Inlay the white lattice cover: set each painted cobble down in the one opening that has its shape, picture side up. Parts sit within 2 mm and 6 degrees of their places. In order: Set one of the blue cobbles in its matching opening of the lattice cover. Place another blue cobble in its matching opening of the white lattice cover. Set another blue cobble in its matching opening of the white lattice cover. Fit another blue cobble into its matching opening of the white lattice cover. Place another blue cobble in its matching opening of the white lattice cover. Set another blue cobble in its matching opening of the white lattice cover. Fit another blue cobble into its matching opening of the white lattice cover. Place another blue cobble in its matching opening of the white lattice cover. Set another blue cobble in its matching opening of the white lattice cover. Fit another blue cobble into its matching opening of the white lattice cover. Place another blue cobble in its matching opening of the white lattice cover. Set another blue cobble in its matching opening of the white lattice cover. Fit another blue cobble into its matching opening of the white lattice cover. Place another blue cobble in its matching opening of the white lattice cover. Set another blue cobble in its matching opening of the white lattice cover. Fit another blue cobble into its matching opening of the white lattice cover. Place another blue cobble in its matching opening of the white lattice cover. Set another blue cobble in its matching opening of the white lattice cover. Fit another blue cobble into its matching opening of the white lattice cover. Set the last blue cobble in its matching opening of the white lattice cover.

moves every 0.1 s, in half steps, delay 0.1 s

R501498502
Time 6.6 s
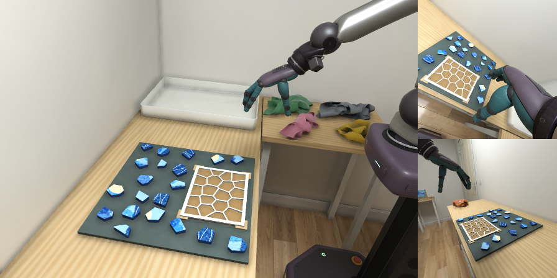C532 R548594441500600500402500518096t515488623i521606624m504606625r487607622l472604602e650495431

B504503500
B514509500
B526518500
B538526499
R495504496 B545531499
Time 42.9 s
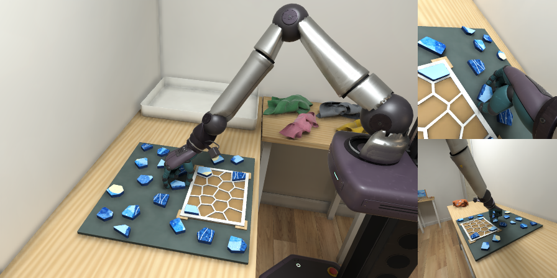C532 R484660433499600499404499472032t515514625i515579625m507544574r490540566l479539560e560538465

hold
hold
R503496500
hold
hold
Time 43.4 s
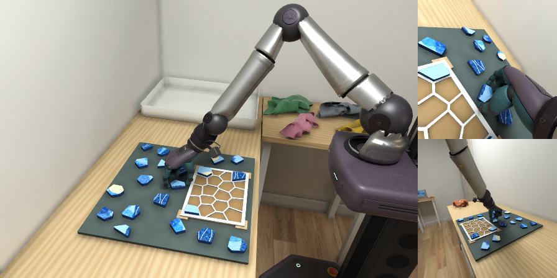C532 R484659433498600499404498472032t515514625i515579625m507544574r490540566l479539560e561539466

Rt500504500i500495500
Rt500505500
Ri500495500
Rt500501499i500499500
R503500500500498500500t500505499i501495499m500500499r500500499l500500499
R503494500m500500497r500500497l500500497
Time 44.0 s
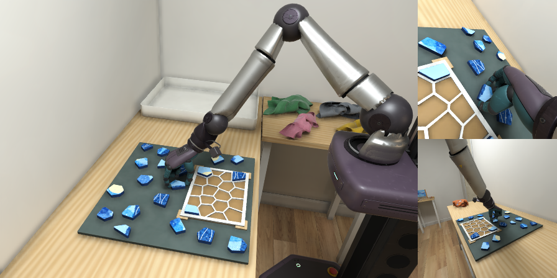C532 R484659433498600499404498472028t515517625i515575625m507544574r490540566l479539560e561538466

R503472500500500500500l501500497
R504448502500498500500m500500497r500500497
R519444506500486500500i500496500m500500497r500501498l500501498
R541458512500468500500m500500497r500501498l500501498
R573474526502442499500e560488548
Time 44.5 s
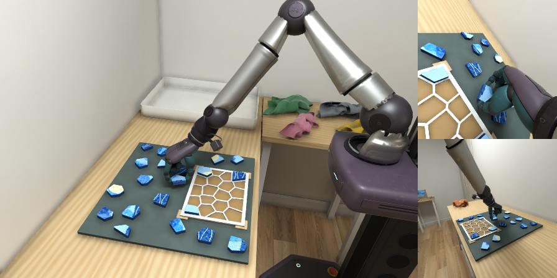C532 R485654433498600499404498471027t515517624i515574625m507544570r490540562l479539557e564533463

R599484537502418499500r500501498e569498561
R617490541502404499500e568504559
R624496541500398497500
R624502541500396497500
R621508541500400497500
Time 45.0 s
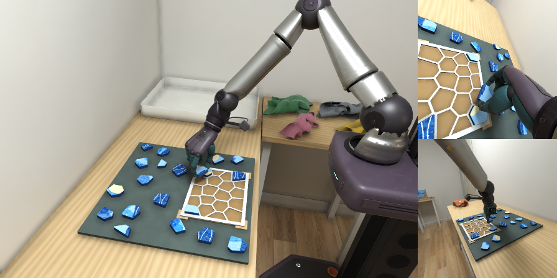C532 R503649439499600500431499428027t515517624i515574625m507544568r490541560l479540555e578531475

R602524535502416499500
R576536526502436499500
R545532514502462499500
R522518506499482498500
hold
